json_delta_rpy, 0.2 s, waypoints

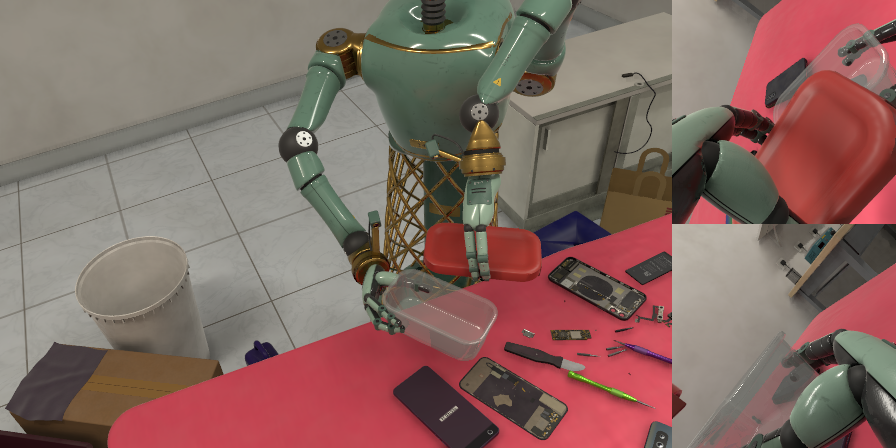R 517 85 808, 27 95 13, 96 -27 0, 73, tips 12 -2 105, 18 86 105, 3 82 106. L 437 172 874, -3 16 -99, -99 -14 1, 81, tips 13 13 102, 18 -96 100, 3 -94 103. Camera 1122 276 1524, -68 -34 -65, -36 93 -10

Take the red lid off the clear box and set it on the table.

{"right": {"position": {"x": 0.0, "y": 0.0, "z": 0.1}, "grip": 0.71, "thumb": {"thumb_x": 2.9, "thumb_y": 38.0, "thumb_z": -3.1}, "index": {"index_x": -1.0, "index_y": -18.0, "index_z": 2.9}, "middle": {"middle_x": 1.5, "middle_y": -19.5, "middle_z": -2.0}}, "left": {"position": {"x": -30.5, "y": 14.0, "z": -13.0}, "rotation": {"roll": 0.8, "pitch": 0.6, "yaw": 9.0}, "grip": 0.99, "thumb": {"thumb_x": 0.4, "thumb_y": -8.5, "thumb_z": 2.7}, "index": {"index_x": -0.2, "index_y": 4.3, "index_z": 1.3}, "middle": {"middle_x": 0.1, "middle_y": 4.9, "middle_z": 1.2}}}
